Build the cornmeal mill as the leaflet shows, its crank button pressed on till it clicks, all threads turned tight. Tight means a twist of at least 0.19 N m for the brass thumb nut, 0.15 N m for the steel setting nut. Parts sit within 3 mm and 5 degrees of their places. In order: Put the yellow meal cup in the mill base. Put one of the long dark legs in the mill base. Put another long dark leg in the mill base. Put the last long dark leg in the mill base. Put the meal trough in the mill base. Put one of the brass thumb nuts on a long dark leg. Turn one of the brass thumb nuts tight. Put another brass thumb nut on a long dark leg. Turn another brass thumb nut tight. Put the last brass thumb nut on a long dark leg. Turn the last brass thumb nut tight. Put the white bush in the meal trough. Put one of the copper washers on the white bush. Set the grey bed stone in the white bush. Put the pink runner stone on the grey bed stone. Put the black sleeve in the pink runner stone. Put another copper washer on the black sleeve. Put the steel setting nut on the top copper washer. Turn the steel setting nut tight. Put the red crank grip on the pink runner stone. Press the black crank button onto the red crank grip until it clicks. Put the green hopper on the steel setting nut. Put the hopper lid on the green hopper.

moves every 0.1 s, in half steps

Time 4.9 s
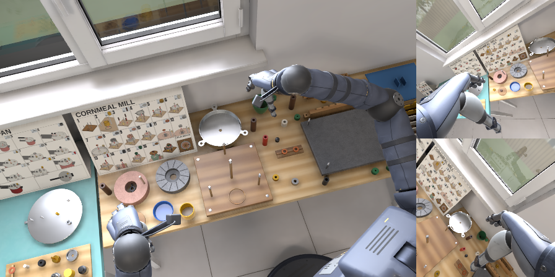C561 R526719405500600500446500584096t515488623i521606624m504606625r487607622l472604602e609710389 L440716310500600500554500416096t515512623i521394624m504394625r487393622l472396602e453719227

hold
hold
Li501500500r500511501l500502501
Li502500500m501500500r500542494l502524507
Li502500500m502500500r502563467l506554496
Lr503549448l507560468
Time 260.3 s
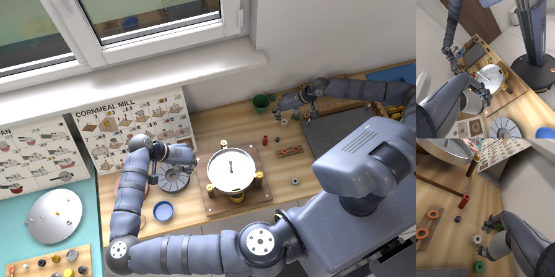C561 R557808443500600500401500514035t515522624i524572625m506572625r490540566l479539560e651737412 L461767370500600500402500479000t515458624i524449625m506450625r490460561l479460555e434712291

L471504462500464500500t500498499r500499498l500499498
L471504462500464500500l500500499
L470506463500464500500
L471508464500464500500r500499500l500500501
L477508471500472500500t500497499i499502499m501502499r500499501l500500501
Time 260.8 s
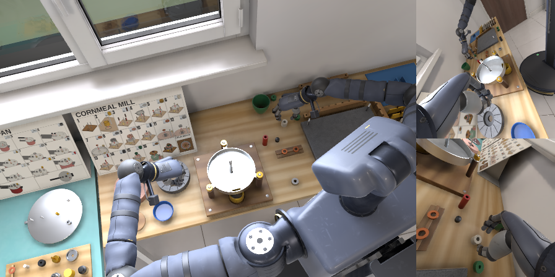C561 R557808443500600500401500514035t515522624i524572625m506572625r490540566l479539560e651737412 L453769360500600500415500447000t515458624i524450626m505450625r490459560l479460554e436710273

L485506479500480500500
L493504490
L497502498500496500500
hold
hold
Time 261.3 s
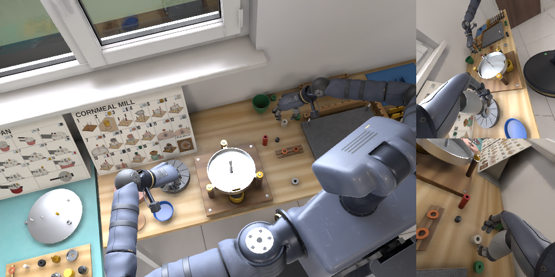C561 R557808443500600500401500514035t515522624i524572625m506572625r490540566l479539560e651737412 L450770357500600500421500439000t515458624i524450625m507450625r490458561l479460555e437709268

R498508499
R498520499
R498532499 Lt501497499m499501500
R500538500
R501532498
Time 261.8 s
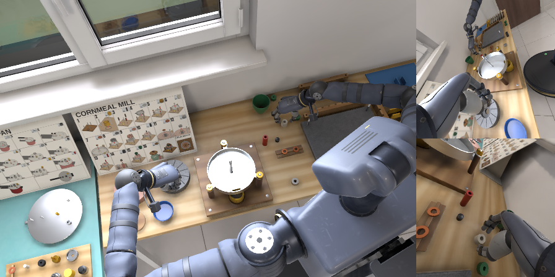C561 R557814443500600500401500514035t515522624i524572625m506572625r490540566l479539560e649740411 L451770357500600500421500439000t515458624i524450625m506450625r490458561l479460555e437709268

R501518498
R500508500e496496502
hold
hold
Rt500504500i500497500m500497500
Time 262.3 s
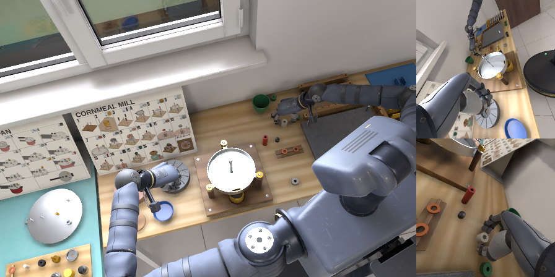C561 R557816443500600500401500514035t515522624i524572625m506572625r490540566l479539560e649740411 L451770357500600500421500439000t515458624i524450625m506450625r490458561l479460555e437709268

Rt500510500i500489500m500489500
Rt501506499i500498500m500498500r500500499l500500499
Rt500501500i500499500m500499500r500499500 Lt500497499
Rt501500500i500499500m500499500
Rt501509498i499493499m500493499r500500499l501500499
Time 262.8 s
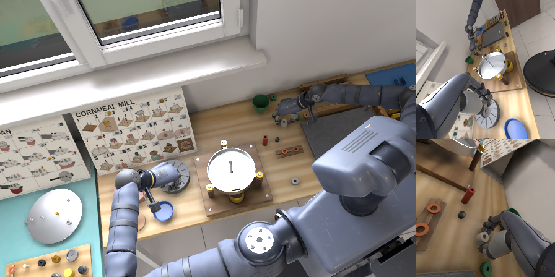C561 R557816443500600500401500514024t515528624i524567625m506567625r490540566l478539559e649740411 L451770357500600500421500439000t515458624i524450625m506450625r490458561l479460555e437709268

Rt502518495i499490498m499490497r500500497l501500497 Lt501497499
Rt499500500i500499500m499500500r500501500l500500501
Rt500507498i499496499m500497499r500501500l500501500
Rt501516495i498491497m500493497r500501498l500501498
Rt502521493i498489497m500490496
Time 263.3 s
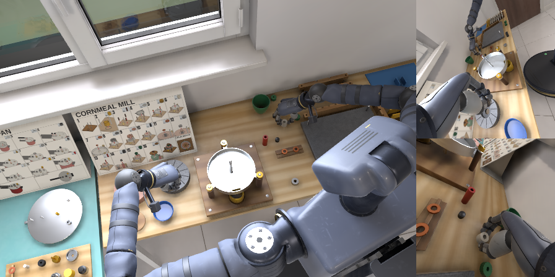C561 R557816443500600500401500514018t515531624i523564625m506564625r490541564l479540558e649740411 L451770357500600500421500439000t515458624i524450625m506450625r490458561l479460555e437709268

Rr500500497
Rt502520493i499489496m500490496r500500497l501501498
Rl501501498
Rr500500497l500501498
R500498500l500500498
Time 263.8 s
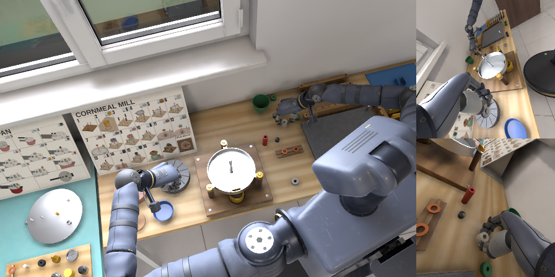C561 R557816443500600500401500514017t515531624i524563625m506563625r490541560l479541554e649740411 L451770357500600500421500439000t515458624i524450625m506450625r490458561l479460555e437709268

R500486500r500501497l500500498
R500472497
R491454491
R483440483r499501499l500501499
R474428471
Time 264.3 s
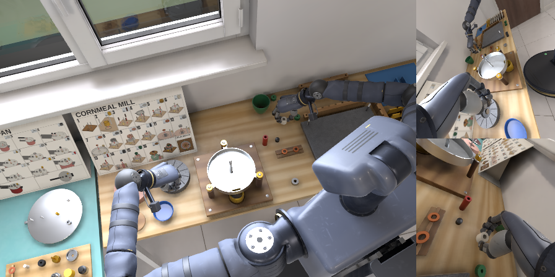C561 R555807441500600500401500514017t515531624i524563625m506563625r490542557l479541552e650737412 L451769357500600500421500439000t515458624i524450625m506450625r490458561l479460555e437709268

R464422461
R456424455
R450428449
R448434445
R445438443e460488521
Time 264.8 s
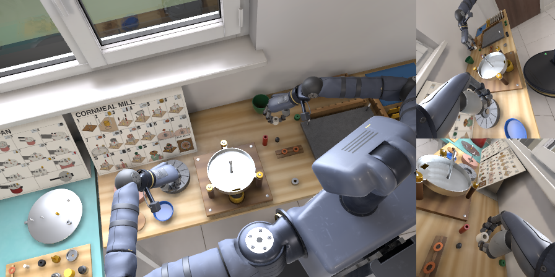C561 R543787428500600501401500514017t515531624i524563625m506563625r490542556l478542551e646733415 L451770357500600500421500439000t515458624i524450625m506450625r490458561l479460555e437709268

R442444440
R440448439
R438454435499498502500
R437458434
R435462433
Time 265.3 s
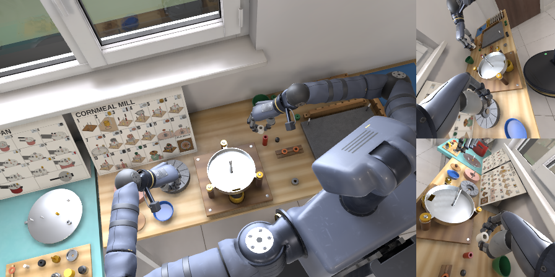C561 R526773411500600500401500513017t515531624i524563625m506563625r490542556l478542551e630732421 L451770357500600500421500439000t515458624i524450625m506450625r490458561l479460555e437709268

R433468432
R433474429e408496504
R433480429
R433488429
R435494430
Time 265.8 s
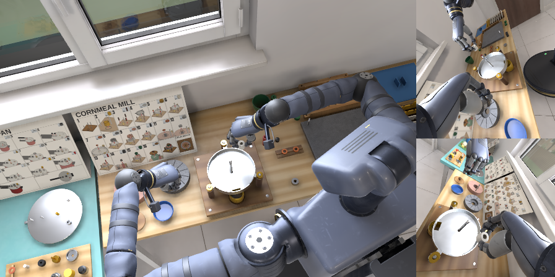C561 R508767392500600500401500513017t515531624i524563625m506563625r490542556l478542551e605733421 L450770357500600500421500439000t515458624i524450625m506450625r490458561l479460555e437709268

R447502444500500500500
R462508460
R481506479
hold
hold
